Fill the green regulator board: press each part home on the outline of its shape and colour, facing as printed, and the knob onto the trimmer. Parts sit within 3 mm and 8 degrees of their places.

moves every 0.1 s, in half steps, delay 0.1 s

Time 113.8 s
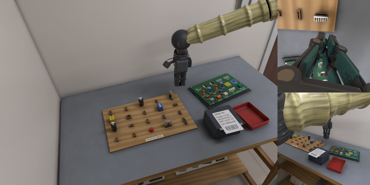C541 R545663458499600500485499599007e656566431

R607522530498454498500e588526480
R581530524500464498500e568524483
R550536514500476498500
R525534506500488500500
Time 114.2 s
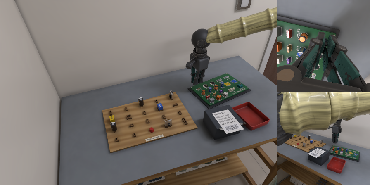C541 R564670463500600500459500591007e671571428

R510526502
R502518500
R500508500
hold
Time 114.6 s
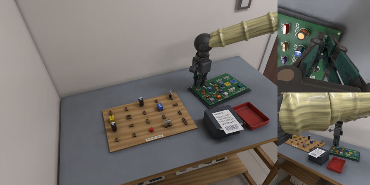C541 R565674464500600500457500590007e672573428

hold
R498498498
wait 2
R498498498
R496498497
hold
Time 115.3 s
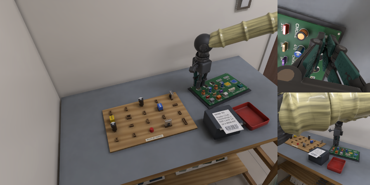C541 R565674463500600500457500590007e671573428

hold
hold
R500504498
R498510498500498500500
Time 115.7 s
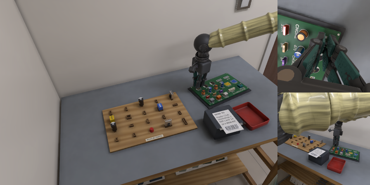C541 R565674463500600500457500590007e671573428

R498514498
R500516498
R498520498
R498524498
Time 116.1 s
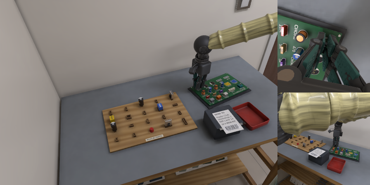C541 R565676463500600501456499590007e670573429

hold
hold
R498508498
R498502498500500500510
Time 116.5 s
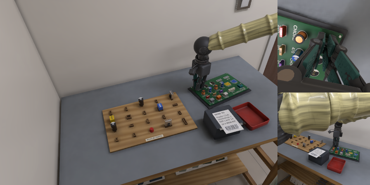C541 R565677463500600500456500590007e670573429

R498502498500500500508e502506500
hold
hold
R500494500
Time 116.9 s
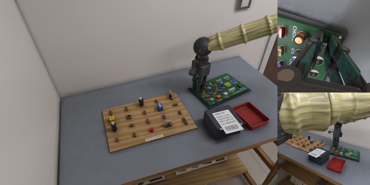C541 R565678463500600500456500590015e670574429

R500484500
R494470497500502500500
R474458488500512500500
R447454477500524500503e464478508
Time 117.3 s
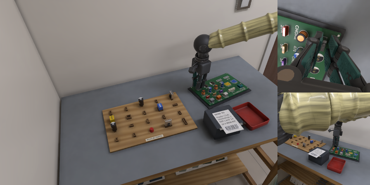C541 R563672462499600500460500591015e670571429

R413466463500538498500e432478517
R388482453500548500505e403476522
R379494447500552500500e389478522
R377498447500556500500e386480517
